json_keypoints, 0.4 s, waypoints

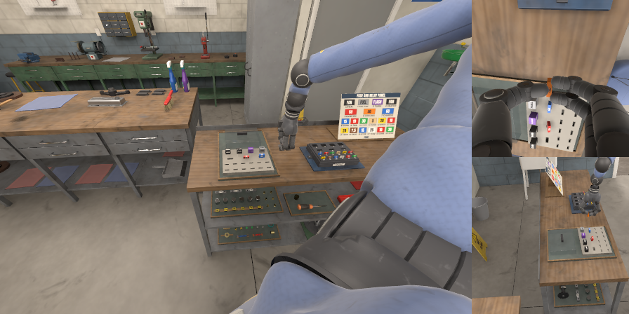R 529 -664 100, 11 -7 -99, -84 53 -13, 2, tips 0 -15 158, 15 10 160, -15 10 160. Base. Head -37 40. Camera 121 -59 612, 61 -46 -65, -61 -80 0
{"arm": {"points": [515.0, -655.6, 218.8, 537.9, -669.4, 101.3, 519.2, -657.6, 98.3], "thumb": [0.0, -14.6, 157.7], "index": [15.2, 10.3, 159.6], "middle": [-15.2, 10.2, 159.6]}, "base": [0.0, 0.0, 0.000], "head": [-0.650, 0.700]}

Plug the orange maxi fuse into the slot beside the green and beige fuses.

{"arm": {"points": [442.8, -793.4, 220.2, 456.6, -802.2, 100.9, 439.7, -791.5, 99.9], "thumb": [0.0, 4.2, 145.4], "index": [15.2, -5.5, 150.2], "middle": [-15.2, -5.6, 150.3]}, "base": [-0.1, -0.1, 0.000], "head": [-0.648, 0.701]}
